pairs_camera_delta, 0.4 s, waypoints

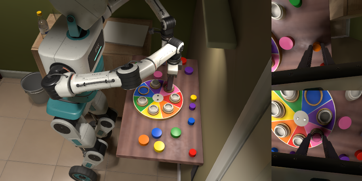R 177 -34 1378, 0 64 77, 11 -76 64, 42. L 164 -175 1533, 0 64 77, 10 -77 63, 31. Base. Camera 1094, 0 -64 -77

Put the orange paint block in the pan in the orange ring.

R: position x=+0 y=-10 z=-17 rotation rx=+0.0 ry=+0.5 rz=+0.2 | L: position x=+0 y=+0 z=-17 rotation rx=+0.0 ry=+0.3 rz=+0.4 grip=-8
